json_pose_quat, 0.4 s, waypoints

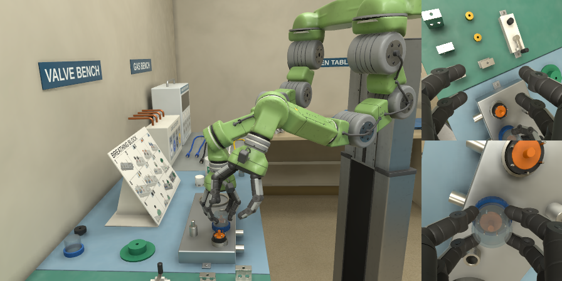R 530 133 932, 0 0 -100, 99 14 0, 28, tips 19 -22 146, 18 22 146, -18 23 146, -18 -22 146. L 554 325 1058, 47 13 -87, 72 -62 30, 61, tips 18 39 147, 18 -38 147, -18 -38 147, -18 38 147. Base. Camera 749 1019 1407, -21 -95 -25, -97 22 -3
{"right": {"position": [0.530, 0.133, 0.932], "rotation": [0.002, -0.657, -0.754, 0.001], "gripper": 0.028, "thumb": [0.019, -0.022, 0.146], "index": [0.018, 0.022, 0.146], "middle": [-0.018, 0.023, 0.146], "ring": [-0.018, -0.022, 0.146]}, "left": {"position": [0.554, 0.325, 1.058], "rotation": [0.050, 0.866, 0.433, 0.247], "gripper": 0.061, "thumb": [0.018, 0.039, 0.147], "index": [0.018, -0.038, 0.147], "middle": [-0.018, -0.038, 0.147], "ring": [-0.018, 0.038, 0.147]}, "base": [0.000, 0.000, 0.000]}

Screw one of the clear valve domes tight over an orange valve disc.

{"right": {"position": [0.530, 0.131, 0.933], "rotation": [0.000, -0.901, -0.434, 0.002], "gripper": 0.013, "thumb": [0.019, -0.009, 0.141], "index": [0.018, 0.002, 0.138], "middle": [-0.018, 0.003, 0.139], "ring": [-0.018, -0.002, 0.138]}, "left": {"position": [0.554, 0.325, 1.059], "rotation": [0.050, 0.865, 0.433, 0.248], "gripper": 0.062, "index": [0.018, -0.039, 0.147], "ring": [-0.018, 0.039, 0.147]}}
